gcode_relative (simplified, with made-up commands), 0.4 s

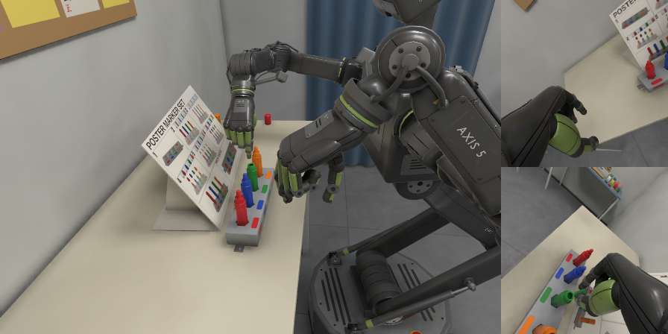R 440 51 172, 0 0 -100, 18 98 0, 1, tips 15 35 124, 16 56 126, 7 45 66, -10 42 58, -22 41 53. L 340 431 300, 0 0 -100, -100 9 0, 27, tips 15 -17 125, 15 -75 125, 6 -44 74, -10 -41 66, -21 -39 59. Base. Camera 399 817 599, 5 -85 -53, -100 0 -8

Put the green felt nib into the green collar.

T1 G91 G1 X-2.9 Y0.9 Z-7.1 A0.4 B-1.0 C0.0 S0.5
T1 M100 (middle) 0.0 -1.0 1.5
T1 M100 (ring) 0.1 -0.1 1.5
T1 M100 (little) 0.7 0.0 1.4
